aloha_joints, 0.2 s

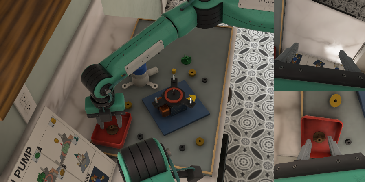R joints 89 19 -98 63 -87 82 124, 740 -123 52, 0 0 -100, -99 -16 0, 44. L joints 91 41 -77 103 -86 103 -117, 574 185 210, 0 0 -100, 0 100 0, 110. Torso joints 689. Base. Camera 495 464 980, 15 -60 -78, -99 -11 -10
[1.587, 0.709, -1.340, 1.798, -1.506, 1.802, -2.043, 1.00, 1.548, 0.332, -1.707, 1.094, -1.523, 1.430, 2.171, 0.40, 0.689, 0.000, 0.000, 0.000]

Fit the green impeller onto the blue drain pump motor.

[1.592, 0.709, -1.344, 1.798, -1.502, 1.800, -2.042, 1.00, 1.599, 0.398, -1.720, 1.186, -1.493, 1.450, 2.185, 0.45, 0.688, 0.000, 0.000, 0.000]
